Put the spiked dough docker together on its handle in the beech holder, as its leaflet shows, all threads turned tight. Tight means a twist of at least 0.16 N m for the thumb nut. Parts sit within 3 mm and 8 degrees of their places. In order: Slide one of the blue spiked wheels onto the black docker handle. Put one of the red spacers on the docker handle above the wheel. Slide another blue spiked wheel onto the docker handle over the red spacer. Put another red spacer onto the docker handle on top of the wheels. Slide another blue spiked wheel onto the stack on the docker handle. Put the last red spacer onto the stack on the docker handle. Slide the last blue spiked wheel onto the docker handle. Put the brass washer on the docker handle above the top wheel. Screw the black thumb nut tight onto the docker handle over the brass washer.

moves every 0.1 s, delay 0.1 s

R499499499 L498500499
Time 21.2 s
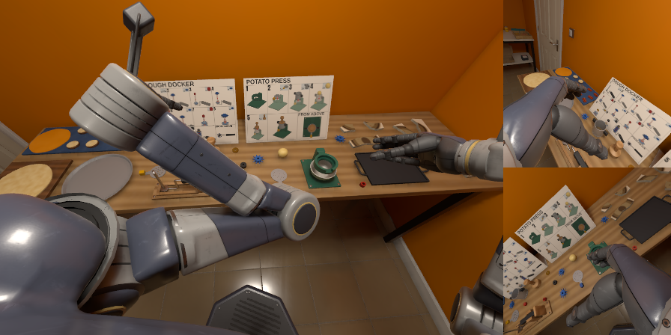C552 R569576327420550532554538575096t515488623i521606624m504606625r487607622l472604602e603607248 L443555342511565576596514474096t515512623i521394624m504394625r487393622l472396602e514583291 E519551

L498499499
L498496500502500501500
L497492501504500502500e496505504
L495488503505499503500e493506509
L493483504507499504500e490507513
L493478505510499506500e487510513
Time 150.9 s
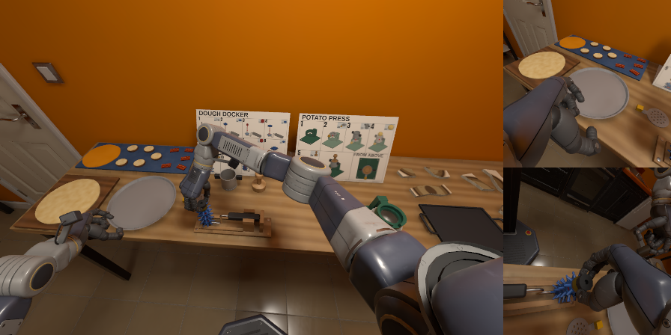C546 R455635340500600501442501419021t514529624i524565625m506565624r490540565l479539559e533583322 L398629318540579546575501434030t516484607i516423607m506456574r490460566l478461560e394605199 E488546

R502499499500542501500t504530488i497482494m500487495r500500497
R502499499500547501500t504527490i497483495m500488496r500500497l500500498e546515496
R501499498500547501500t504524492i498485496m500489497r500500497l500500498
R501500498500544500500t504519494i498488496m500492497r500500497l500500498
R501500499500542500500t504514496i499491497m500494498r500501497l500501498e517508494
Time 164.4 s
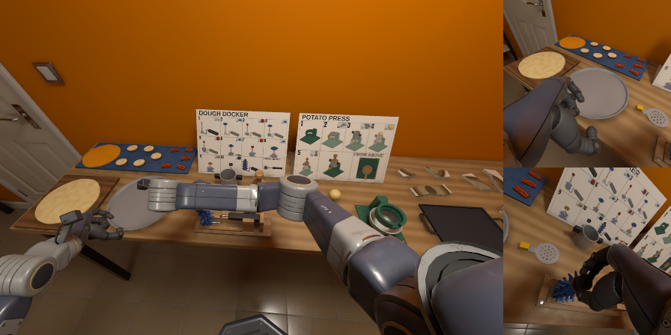C546 R455635340499600500533500594022t515529624i524566625m506565625r490543556l478542551e525592317 L398629318540579546575501434030t516484607i516423607m506456574r490460566l478461560e394605199 E488546

Rt500501500i501500500m500501500
R501499499500499500500t500499500i501502500m500502500
R501500499500498500500t500498500i500503500m500503500
R502500499500491500500t500496500i500503500m500503500
R502499499500479500500t500495500i500505500m500505500r500498502l500499502
R502499500500467500500i499503500m501505500r500497504l501498503e531499508
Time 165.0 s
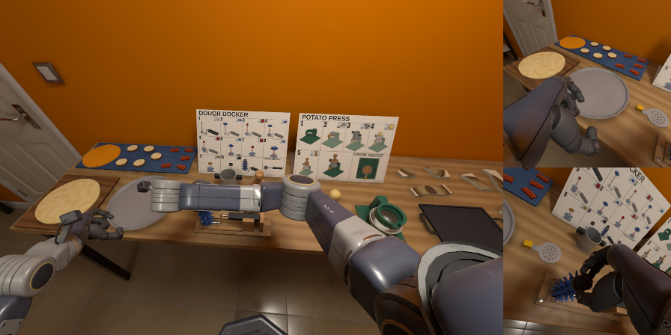C546 R455635340500600500510500600033t515523624i525571626m506571625r490542557l478541552e529592318 L398629318540579546575501434030t516484607i516423607m506456574r490460566l478461560e394605199 E488546

R501500500500457500500m501503500r500497504l501498506
R502499499500451500500r500499506e546496507
R502499499500450500500t500499500l500500503
R501499499500451501500r500501503l500500502e539491503
R501499499500454501500r500500502l500500502e531486504
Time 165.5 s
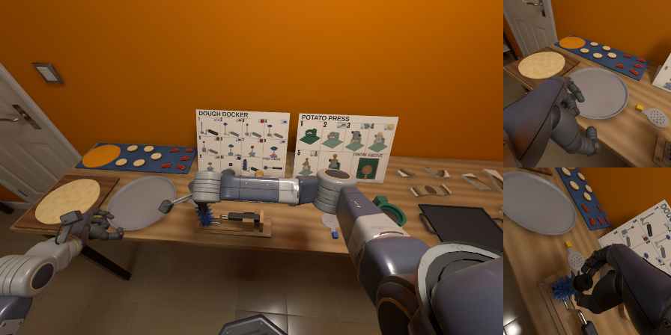C546 R455636340501600500427500569036t515522624i524572626m506573625r490540564l478539558e552590321 L398629318540579546575501434030t516484607i516423607m506456574r490460566l478461560e394605199 E488546

R501499500500457501500r500500502e522482505
R501499500500460501500
R501498501500462501500
R501498501499463500500
R501499500499462500500
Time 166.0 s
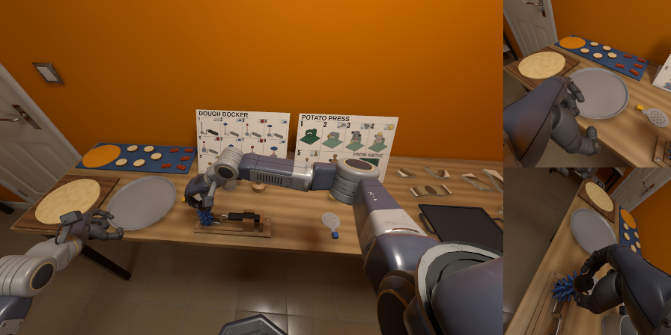C546 R455636340501600500400501508036t515522624i524572626m506573625r490540566l478539559e557584323 L398629318540579546575501434030t516484607i516423607m506456574r490460566l478461560e394605199 E488546

R501499499500460501500
R501500499500456501500
R501500499500453500500
R500499498501459500500e458487503
R500498498501467500500
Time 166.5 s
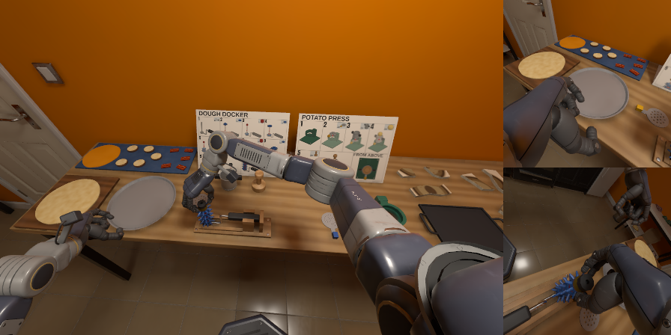C546 R455636340500600500425500434036t515522624i524572626m506573625r490540566l478539559e540583323 L398629318540579546575501434030t516484607i516423607m506456574r490460566l478461560e394605199 E488546

R501498499500475500500
R502499500500482500500
R502500500501490500500
hold
R502499499
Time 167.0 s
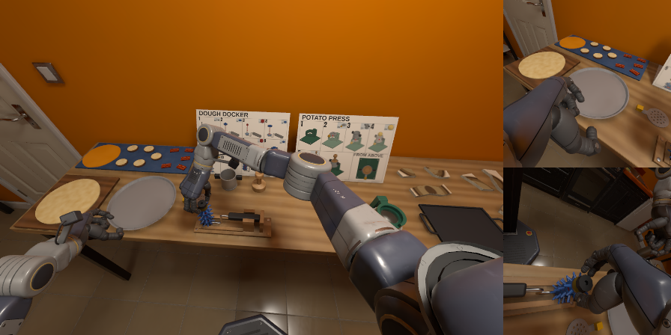C546 R455636340500600500447500415036t515522624i524572626m506573625r490540566l478539559e529580323 L398629318540579546575501434030t516484607i516423607m506456574r490460566l478461560e394605199 E488546

R502499499500500500500
hold
hold
Rt500504500i500495500m500496500
R501500499500501500500t500505500m500495500
Ri500494500m500495500
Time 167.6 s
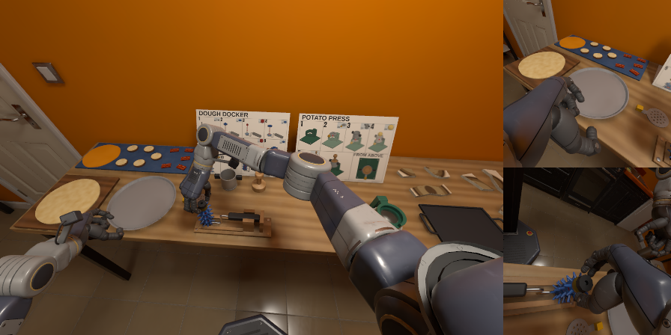C546 R455636340500600500447500415032t515523624i524569626m506571625r490540566l478539559e529580323 L398629318540579546575501434030t516484607i516423607m506456574r490460566l478461560e394605199 E488546

R502499499500501500500t500504500i500496500m500495500
R502499499500502500500t500504499i500498499m500498499
R501499498500504500500t502520494i499491497m499492496r500500498l501500498
R501499498500516500500t504532488i498485495m499487494r500500497
R501499499500531500500t504531487i498484494m499486494l501500497e537509503
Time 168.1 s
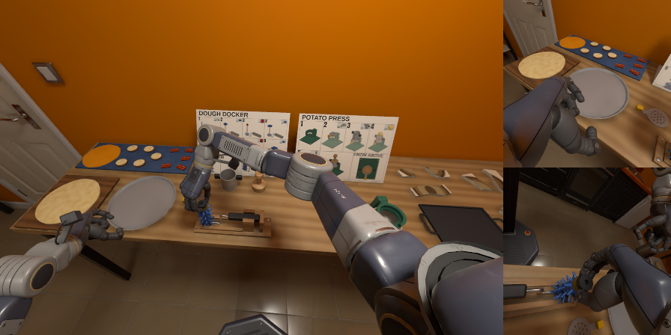C546 R455636340500600500437500422021t515529624i524565625m506565624r490540564l479539558e534581323 L398629318540579546575501434030t516484607i516423607m506456574r490460566l478461560e394605199 E488546

R502499500500542501500t504531487i497482494m500485494r500500497
R502499499500547501500t504530488r500500497l500500498
R502499498500545501500l500500498e538503498
R501499498500541500500t504526491i498485496m499488496r500500497l500500498
R501500499500539500500t504519494i499489497m499491497l500501498e517497499
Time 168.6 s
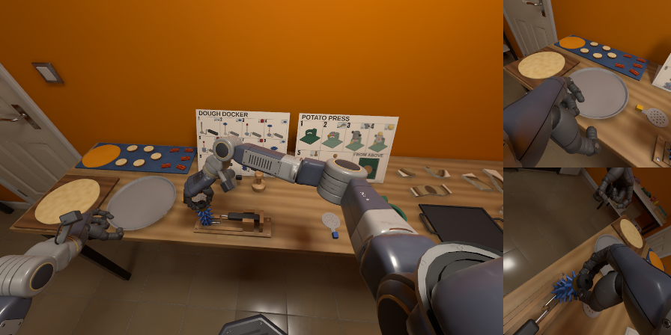C546 R455635340500600500400500493020t514529624i524565625m506565624r490540560l479540555e555584323 L398629318540579546575501434030t516484607i516423607m506456574r490460566l478461560e394605199 E488546

R501500499500538500500t503515495i499491497m499493498r500501497l500501498
R501500499500538500500t503511497i499493498m500496499l500501498
R501500499500539500500t503508498i499495498m500497499l500501498
R501500499500541500500i499494499r500501499
R501500499500544500500t503513497i498492498m500495498l500501499
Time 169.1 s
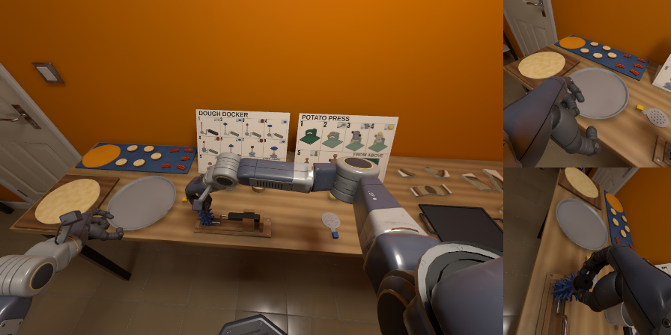C546 R455636340500600500421500562022t515528624i524565625m506565625r490541557l478541552e555585323 L398629318540579546575501434030t516484607i516423607m506456574r490460566l478461560e394605199 E488546

R500500499500548500500t503517495i498490497m500493497r499501499
R501500499500550499500t503518495r499501499e457508497
R501499499500551499500i499489497m500492498r499502499
R501499499500549499500t503519495e451503492
R501500499500544499500t503518495i498489497
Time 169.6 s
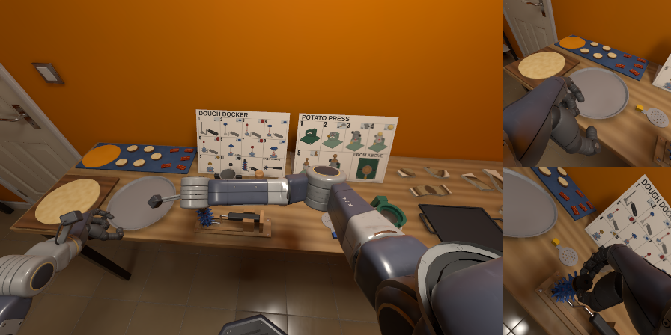C546 R455636340499600500493500600021t514528624i524565625m506565625r490543556l478542551e534590320 L398629318540579546575501434030t516484607i516423607m506456574r490460566l478461560e394605199 E488546

R502500499500534499500t503516496i498491498m500494498
R502500498500517499500t503513497i498493498m500495498
Rt503509498i499494499m500497499
Rt503507498i499495498m500498499
Rt502506499i499496499m500499500r500500501
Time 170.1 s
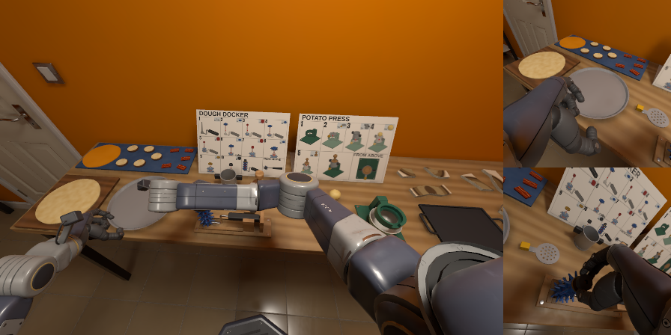C546 R455636340499600501532499595022t515528624i524565626m506565625r489543556l478542551e525590317 L398630318540579546575501434030t516484607i516423607m506456574r490460566l478461560e394605199 E488546

Rt501505499r500499502l501499502
Rt501506499
Rt500503499i500498499r500500499l500500501
Rt500499500i500500499m500500499l500501499
Rt500498500i500502500m500502500
R502499499500498500500t500497500i500503500m500503500
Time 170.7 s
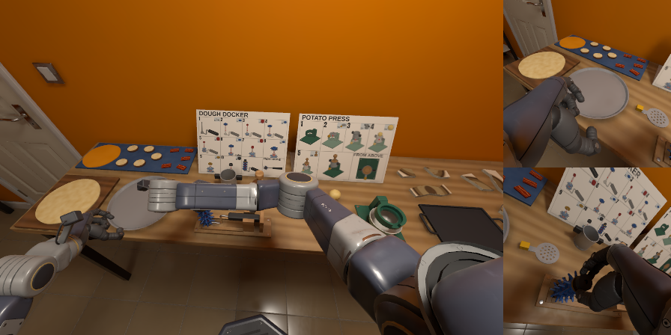C546 R455636340500600500531500595026t515526624i524567625m506566625r490543556l478542552e525590317 L398630318540579546575501434030t516484607i516423607m506456574r490460566l478461560e394605199 E488546

R502499499500489500500t500496500i500504500m500505500e511498505
R501500499500477500500t500496500i500505500m500505500r500498502l500499501
R501499500500464500500r500498506l501498505e535498509
R502499499500455501500t500499500i500502500l500499503
R502499499500451501500l501498504e547495507
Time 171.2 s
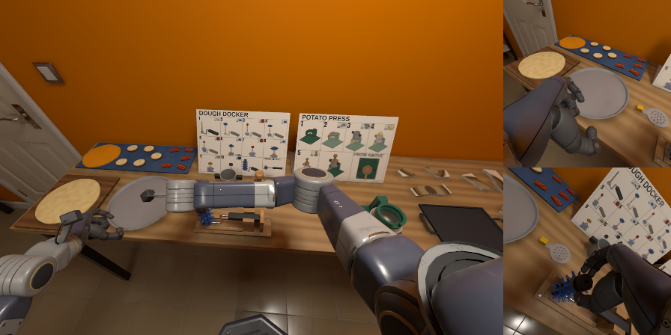C546 R455636340500600500480500598035t515522624i524572625m506572625r490541561l478540555e539589321 L398629318540579546575501434030t516484607i516423607m506456574r490460566l478461560e394605199 E488546

R501500499500450500500r500500502l501498503
R501499499500453500500r500500502e537491502
R501498499500456501500r500500502l500500502e528485503
R501499499499459501500r500500502e520482504
R501499500499462501500r500500502l500500501
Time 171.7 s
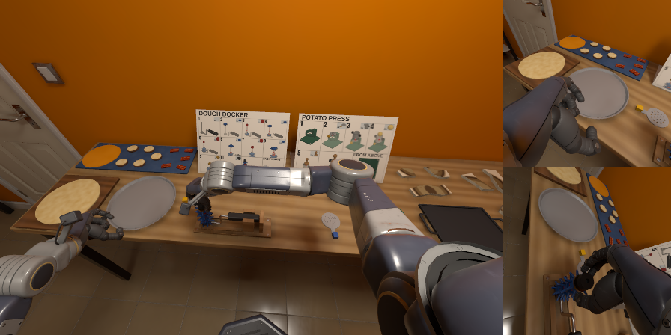C546 R455636340501600500412501548036t515521624i524572625m506572625r490540564l478539559e557583323 L398629318540579546575501434030t516484607i516423607m506456574r490460566l478461560e394605199 E488546

R501498501500463501500
R501498501500462501500
R501498500500462501500
R500499499500461500500
R500500499500456500500
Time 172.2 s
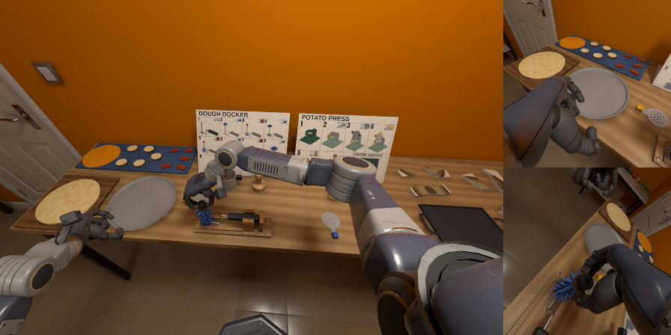C546 R455636340500600500405501469036t515521624i524572625m506572625r490540566l478539559e552584323 L398629318540579546575501434030t516484607i516423607m506456574r490460566l478461560e394605199 E488546

R501499499500453500500e458494503
R501499499500459500500
R500499499500468501500
R501499499500476501500
R502499499501482500500
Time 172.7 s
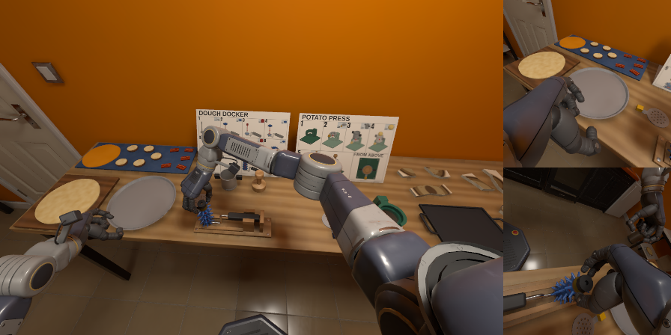C546 R455636340499600499439499420036t515521624i524572625m506572625r490540566l478539559e533580323 L398629318540579546575501434030t516484607i516423607m506456574r490460566l478461560e394605199 E488546

R502499499501490500500
hold
hold
Rt500501500i500499500m500499500
Rt500505500i500495500m500495500
R501499499500501499500t500505500
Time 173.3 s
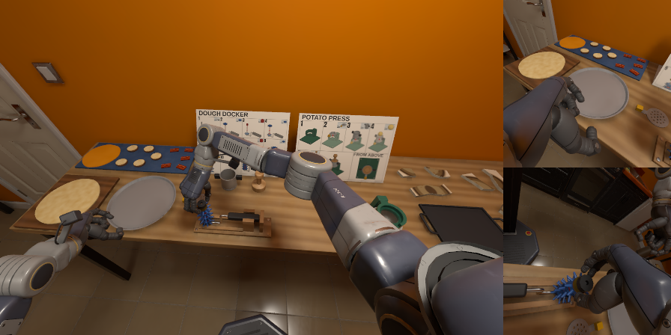C546 R455636340499600500447500415033t515523624i524571625m506570625r490540566l478539559e530579323 L398629318540579546575501434030t516484607i516423607m506456574r490460566l478461560e394605199 E488546

Rt500505500i500495500m500495500
R502500499500501500500t500501500i500499500m500499500
R502500499500502501500t501511497i499495499m500495498r500500499l501501499
R502499499500505500500t502525491i498489496m499489495r500500497l501501498
R501499499501517500500t504536484i498483494m499483492l501500497e521503503
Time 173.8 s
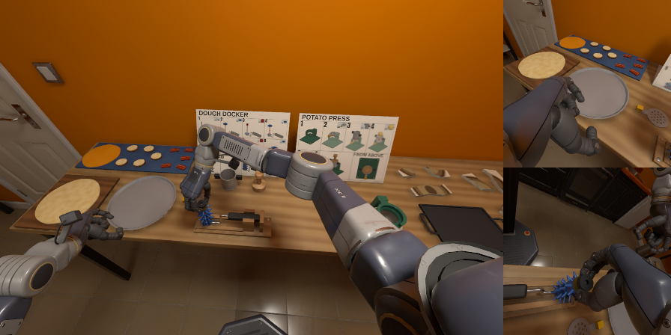C546 R455636340500600500443500418021t515529624i523565625m506566625r490540564l479539558e531580323 L398629318540579546575501434030t516484607i516423607m506456574r490460566l478461560e394605199 E488546

R501499499501530500500t504533486r500500497l501500497
R502499499500541501500t504533486i498484495m499482493r500500497e545510501
R501499499500547501500t503531487i497485495l500500498
R501499499500545501500t503527489i498488496m500486495r500500497l500500498e536500499
R501499498500541501500t502522492i498491497m501489496l500500498
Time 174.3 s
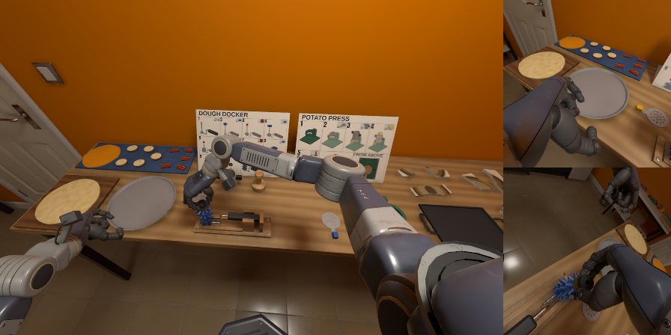C546 R455636340500600501402500478020t515530624i523563625m505565625r490540560l479539554e553583324 L398629318540579546575501434030t516484607i516423607m506456574r490460566l478461560e394605199 E488546

R501499499499538500500t501516495i499494498m500492497r500501497l500501498e517496499
R501499499499537500500t501512497i499496499m500493498l500501498
R501500498500536500500t501510497i499496499m500494498r500501498
R501500499500537500500i499497499r500501498l500501499
R501500499500539500500
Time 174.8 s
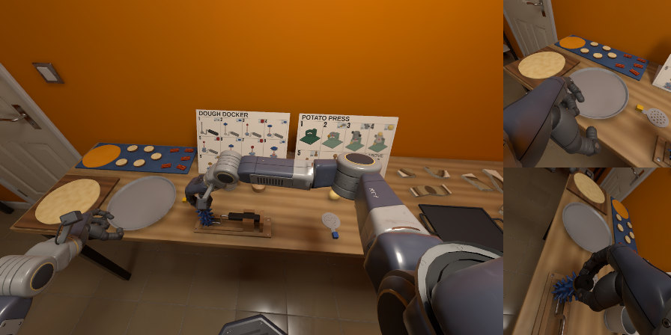C546 R455636340500600500412500547022t515529624i523564625m507566625r490541557l478540552e557581324 L398629318540579546575501434030t516484607i516423607m506456574r490460566l478461560e394605199 E488546

R501499499500542500500t502514496i499494498m499491496r500502499l500501499
R501499500500546500500t502519494i499491497m499488495
R501500500500549500500t502522493i499489497m499487495e460508498
R502500499500551500500t503525492i499489497m499486495
R502499499500550499500t503525491m499486494e451504493
